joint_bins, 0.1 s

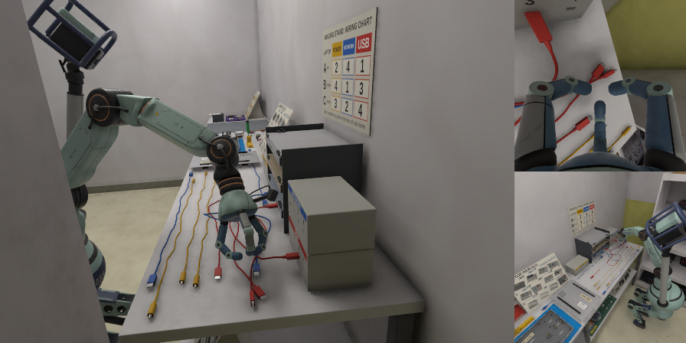R joints 26 25 79 -36 43 135, 556 -390 66, 16 -61 -78, -77 -57 30, 28, tips 0 -22 132, 18 11 132, -19 11 133. Torso joints 48. Base. Camera 536 -974 448, 8 95 -31, 99 -10 -6

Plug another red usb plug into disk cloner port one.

129 137 111 139 143 126 47 128 128 128 128 128 128 128 128 128 128 128 128 128
